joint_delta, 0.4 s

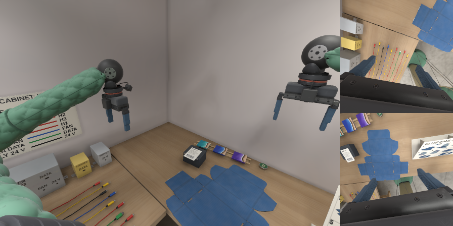R joints 110 26 -90 96 -71 97 -108, 740 21 483, 0 0 -100, 0 -100 0, 110. L joints -56 79 85 130 104 -116 32, 420 580 419, 0 0 -100, 0 -100 0, 110. Torso joints 760. Base. Head 40 22. Camera 134 67 696, 71 59 -39, 64 -77 0

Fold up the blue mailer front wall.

R499505500502500499497500 L500505501502503499508500 B501535552
